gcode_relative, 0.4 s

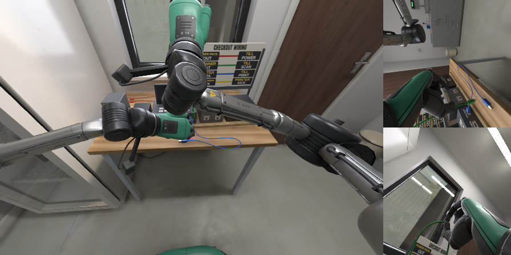R 540 -31 1257, 96 -14 -24, 24 -3 97, 0, tips 18 39 107, 20 52 109, 7 45 63, -10 43 56, -22 42 51. L 469 -15 985, 73 -19 -66, 25 97 0, 17, tips 15 -24 124, 15 -69 125, 6 -44 74, -10 -40 66, -22 -39 60. Base. Head -6 34. Camera 147 -9 1292, 74 -8 -67, -10 -99 1

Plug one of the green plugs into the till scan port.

G4 P0
